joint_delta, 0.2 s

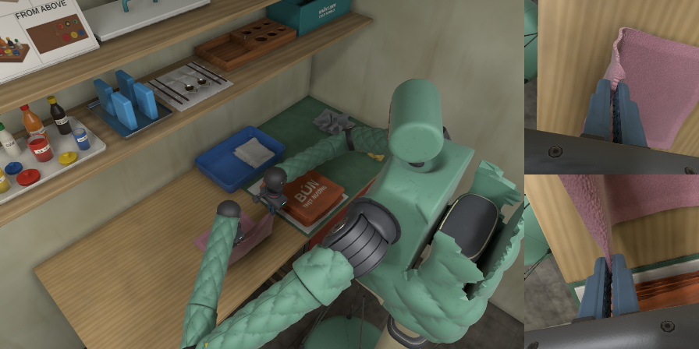R joints 50 31 -76 125 54 -102 1, 528 5 187, 5 -1 -100, 99 -9 5, 4. L joints 30 54 -50 130 55 -97 -34, 547 240 188, 5 -1 -100, 100 -8 5, 5. Torso joints 871. Base. Camera -99 831 1440, 45 -55 -71, -77 -64 0

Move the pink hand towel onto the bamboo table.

R503497515470541504478497 L518483500466534477486499 B500500500
